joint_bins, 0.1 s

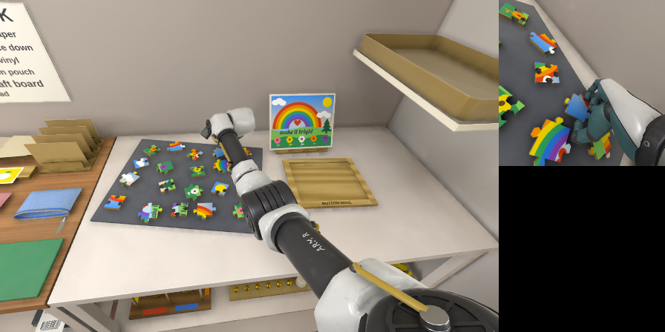R joints 59 15 42 10 -60 -3, 702 -397 3, 0 0 -100, 99 -15 0, 30, tips 16 16 107, 16 79 108, 6 43 74, -10 40 66, -21 39 59. Torso joints 275. Base. Head -35 38. Camera 108 -54 579, 58 -45 -68, -58 -81 5

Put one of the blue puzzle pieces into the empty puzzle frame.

128 128 129 128 128 128 73 129 133 128 129 123 128 128 128 128 128 128 128 128 128 128 128 128 128 128 128 128
